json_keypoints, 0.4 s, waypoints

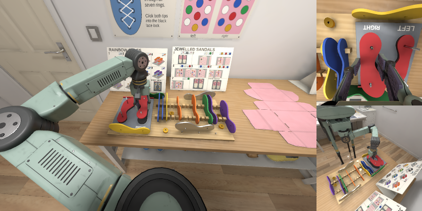R 634 106 90, -1 0 -100, -1 100 0, 46. Base. Head 3 45. Camera 237 4 496, 71 4 -71, 5 -100 0
{"arm": {"points": [635.5, 106.0, 210.2, 634.8, 73.3, 90.2, 634.0, 139.3, 90.3]}, "base": [0.0, 0.0, 0.000], "head": [0.051, 0.785]}

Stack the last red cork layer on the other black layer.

{"arm": {"points": [635.4, 106.4, 204.8, 634.8, 78.2, 84.7, 634.1, 135.2, 84.8]}, "base": [-0.1, 0.2, 0.000]}
